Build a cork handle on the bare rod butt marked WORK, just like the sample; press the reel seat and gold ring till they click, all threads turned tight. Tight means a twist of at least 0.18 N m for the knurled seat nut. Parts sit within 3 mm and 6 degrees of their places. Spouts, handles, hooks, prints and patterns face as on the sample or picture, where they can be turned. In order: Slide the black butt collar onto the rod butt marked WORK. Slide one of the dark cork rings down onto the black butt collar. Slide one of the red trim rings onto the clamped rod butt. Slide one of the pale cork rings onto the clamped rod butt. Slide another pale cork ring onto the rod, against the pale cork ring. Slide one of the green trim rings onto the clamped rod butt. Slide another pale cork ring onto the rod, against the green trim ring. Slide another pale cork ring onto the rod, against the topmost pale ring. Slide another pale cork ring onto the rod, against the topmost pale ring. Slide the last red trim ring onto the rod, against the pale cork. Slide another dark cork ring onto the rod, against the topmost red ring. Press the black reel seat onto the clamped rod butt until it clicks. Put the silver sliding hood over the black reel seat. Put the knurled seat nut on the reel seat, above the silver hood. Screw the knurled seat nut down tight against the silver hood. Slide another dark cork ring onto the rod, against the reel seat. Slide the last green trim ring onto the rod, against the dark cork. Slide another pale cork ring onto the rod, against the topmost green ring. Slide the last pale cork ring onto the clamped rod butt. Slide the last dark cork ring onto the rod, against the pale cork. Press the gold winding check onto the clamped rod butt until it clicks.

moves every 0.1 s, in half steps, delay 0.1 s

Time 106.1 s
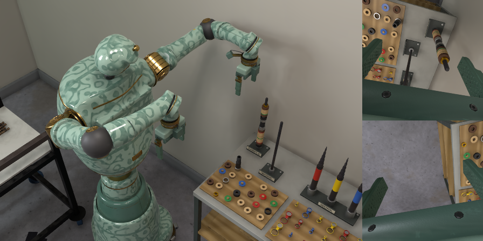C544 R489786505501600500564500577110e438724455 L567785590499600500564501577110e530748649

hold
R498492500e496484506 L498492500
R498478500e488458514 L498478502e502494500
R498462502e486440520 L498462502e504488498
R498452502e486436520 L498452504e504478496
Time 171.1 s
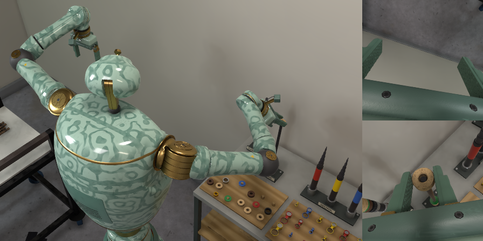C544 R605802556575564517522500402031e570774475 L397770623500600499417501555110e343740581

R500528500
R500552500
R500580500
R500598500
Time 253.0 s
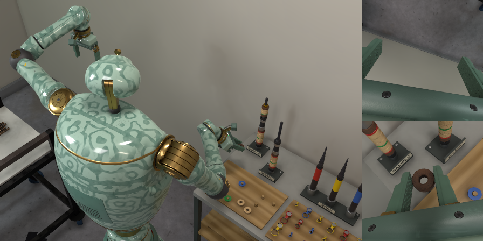C544 R570842563574565517522500402031e534814482 L397771623500600499417501555110e343739581

R550408491
R550408491
R550408489
R550408489
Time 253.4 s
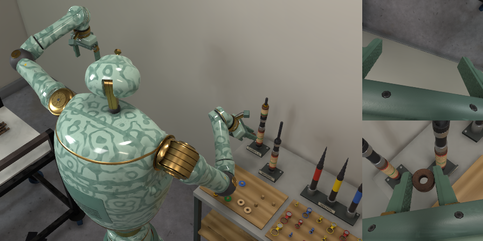C544 R581822561575565517522500402031e540810483 L397771623500600499417501555110e343739581

R550408489
R550408491
R548416491
R550430489500500500500
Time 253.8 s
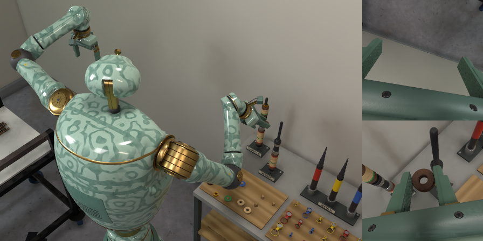C544 R592802559575564517522500402031e545803488 L397771623500600499417501555110e343739581

R554458489
R556486489
R540510489
R520520494
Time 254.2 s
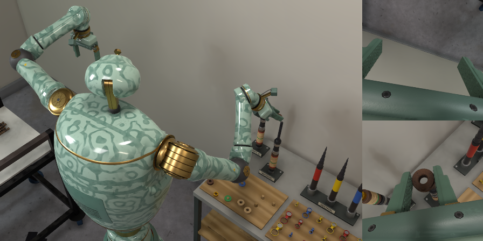C544 R604795556575565516522500402031e551798487 L397771623500600499417501555110e343739581

R506516498
hold
hold
hold
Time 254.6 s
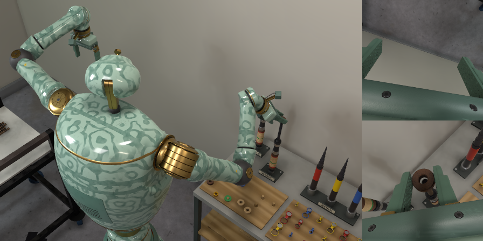C544 R605797556575564517522500402031e552799485 L397771623500600499417501555110e343739581

R502502500
R506508502
R504518502
R500526498
R498520498
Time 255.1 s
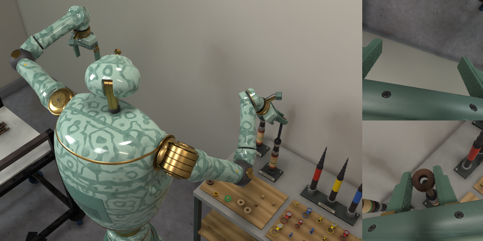C544 R606800556575564517522500402031e552799484 L397771623500600499417501555110e343739581

hold
hold
hold
R500526500
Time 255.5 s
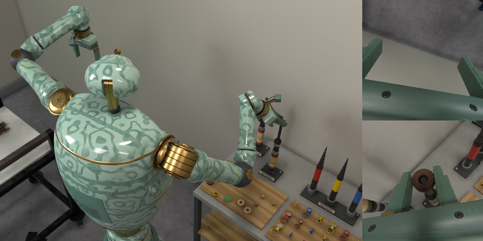C544 R606801556575564517522500402031e552799483 L397771623500600499417501555110e343739581

R500550500
R500574500
R500590500
R500588500
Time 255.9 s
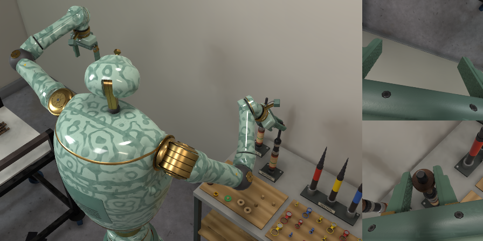C544 R606812556575564517522500402031e551802479 L397771623500600499417501555110e343739581

R500574498
R498556498
R498540500
R500524500
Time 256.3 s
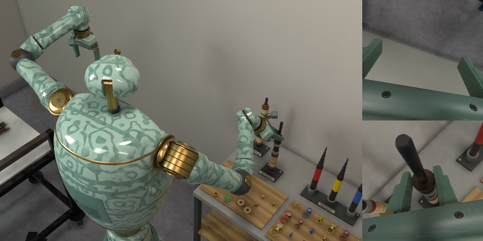C544 R606825556575564517522500402031e550804477 L397771623500600499417501555110e343739581

hold
hold
hold
R498518500498500504511
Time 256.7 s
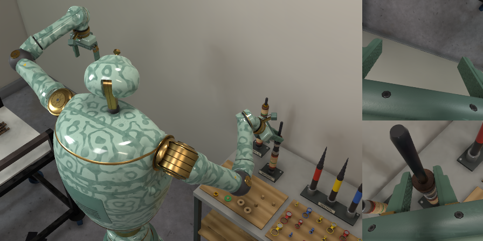C544 R606825556576563517522500402031e550804477 L397771623501600499417501555110e343739581

hold
R502504500
hold
R496496496
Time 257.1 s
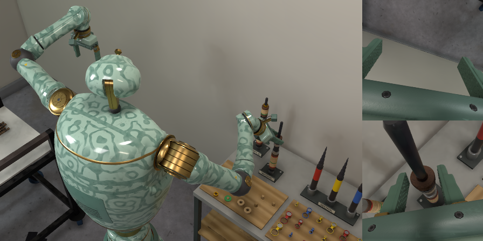C544 R606827556575564517522500402042e550804477 L397771623500600499417501555110e343740581

R476498492
R452504487
R436516477
R432530465
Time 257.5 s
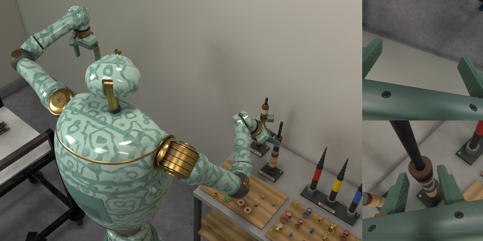C544 R599828554575564517522500402042e546808474 L397771623500600499417501555110e343739581

R431550453
R435564447
R435568445
R435568445
